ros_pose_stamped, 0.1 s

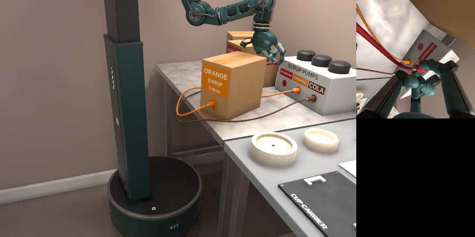R 416 -343 974, 57 -9 -81, 82 -1 58, 25, tips 0 29 106, 15 9 151, -13 7 150. Base. Camera -418 -1195 1290, 38 81 -45, 91 -42 0
pose: {position: {x: 0.4163, y: -0.3425, z: 0.9738}, orientation: {x: 0.686, y: 0.661, z: 0.183, w: 0.243}}
gripper: {position: 0.0246}
thumb: {thumb_x: 0.0000, thumb_y: 0.0294, thumb_z: 0.1064}
index: {index_x: 0.0153, index_y: 0.0088, index_z: 0.1509}
middle: {middle_x: -0.0128, middle_y: 0.0074, middle_z: 0.1500}
base: {forward: 0.0000, left: 0.0000, turn_left: 0.000}

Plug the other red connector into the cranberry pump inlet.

pose: {position: {x: 0.4205, y: -0.3323, z: 0.9273}, orientation: {x: 0.712, y: 0.644, z: 0.209, w: 0.186}}
gripper: {position: 0.0099}
thumb: {thumb_x: 0.0000, thumb_y: 0.0302, thumb_z: 0.1064}
index: {index_x: -0.0049, index_y: -0.0023, index_z: 0.1379}
middle: {middle_x: 0.0057, middle_y: -0.0033, middle_z: 0.1375}
